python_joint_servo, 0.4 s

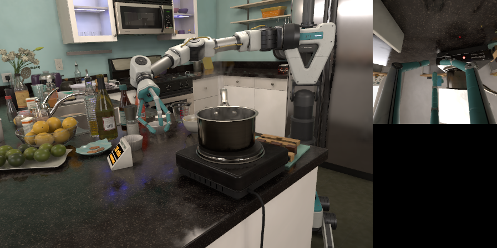R joints 86 64 -111 43 -17 55 33, 733 -543 118, 62 47 -63, -26 88 39, 33, tips 0 -23 199, 20 11 199, -20 11 199. Torso joints 407. Base. Camera 1526 -219 371, -92 -27 -28, -27 96 -5
arm.servo_j([1.504, 1.117, -1.943, 0.749, -0.299, 0.966, 0.582])
arm.gripper.move(0.033)
arm.move_thumb(0.000, -0.023, 0.199)
arm.move_index(0.020, 0.011, 0.199)
arm.move_middle(-0.020, 0.011, 0.199)
torso.move(0.407)
base.move(0.000, 0.000, 0.000)

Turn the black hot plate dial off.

arm.servo_j([1.210, 1.010, -1.787, 0.688, 0.030, 1.018, 0.417])
arm.gripper.move(0.034)
arm.move_thumb(0.000, -0.024, 0.199)
arm.move_middle(-0.021, 0.012, 0.199)
